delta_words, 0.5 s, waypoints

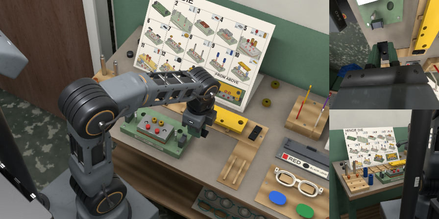R 107 1034 748, 1 100 -1, 49 0 87, 21. Base. Camera 1152, 1 78 62, 100 -1 0

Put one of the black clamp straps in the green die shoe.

R left 62 down 16 away 24 tipaway 0 close 21 B500500500
